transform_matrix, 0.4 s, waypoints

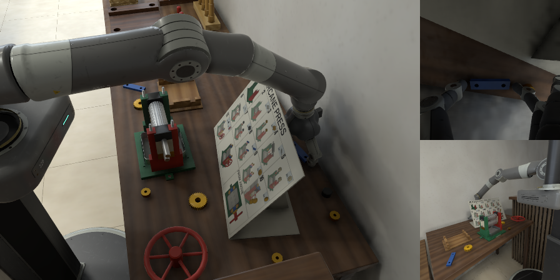R 758 331 24, 15 10 -98, -49 87 1, 98, tips 0 -62 176, 30 125 157, 0 59 178, -30 123 158. Base. Camera 532 -427 845, -6 68 -73, 100 9 0
matrix: -0.857 -0.494 0.148 0.758 -0.485 0.869 0.096 0.331 -0.176 0.011 -0.984 0.024; gripper: 0.098; thumb: 0.000 -0.062 0.176; index: 0.030 0.125 0.157; middle: 0.000 0.059 0.178; ring: -0.030 0.123 0.158
base: 0.000 0.000 0.000

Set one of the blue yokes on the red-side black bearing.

matrix: -0.856 -0.495 0.147 0.758 -0.485 0.869 0.099 0.334 -0.177 0.013 -0.984 0.022; gripper: 0.088; thumb: 0.000 -0.057 0.176; middle: 0.000 0.054 0.178; ring: -0.030 0.126 0.157
